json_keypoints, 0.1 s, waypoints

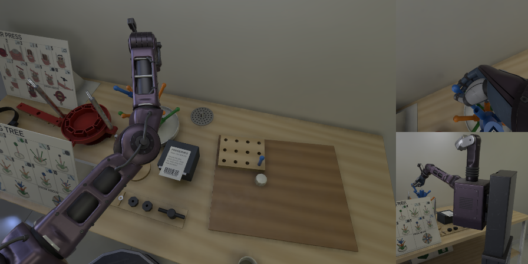R 663 -408 272, 50 62 -60, 36 -78 -50, 7, tips 13 30 105, 20 50 105, 5 50 105, -8 36 47, -18 35 43. Base. Camera 12 -483 747, 56 -9 -83, -22 -97 -5
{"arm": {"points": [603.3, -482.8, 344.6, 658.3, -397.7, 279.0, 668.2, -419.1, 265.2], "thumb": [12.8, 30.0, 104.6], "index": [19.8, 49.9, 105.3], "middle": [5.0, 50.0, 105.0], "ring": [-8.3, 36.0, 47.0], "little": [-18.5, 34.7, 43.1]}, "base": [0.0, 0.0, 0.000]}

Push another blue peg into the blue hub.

{"arm": {"points": [603.1, -482.7, 344.2, 659.4, -400.3, 276.9, 666.7, -415.9, 266.8], "thumb": [13.9, 41.3, 101.1], "index": [18.9, 44.1, 103.4], "middle": [5.1, 45.1, 102.8], "ring": [-8.4, 36.2, 46.9], "little": [-17.9, 33.8, 43.1]}}
